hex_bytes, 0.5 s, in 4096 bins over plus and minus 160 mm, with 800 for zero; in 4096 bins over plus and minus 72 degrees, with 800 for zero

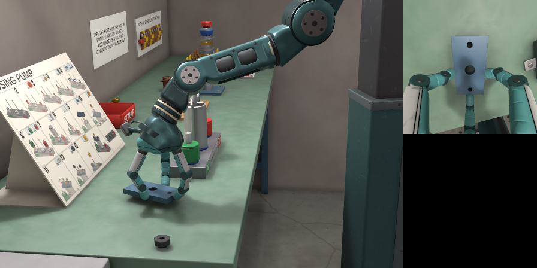R -95 446 1067, -1 100 0, 89 1 45, 61, tips 0 -39 152, 35 20 152, -31 18 151. Base. Camera 477, -1 29 96, 100 3 0

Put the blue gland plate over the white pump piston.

8D98AF6F8863828466B0580080080080C7F3800800800800800800800
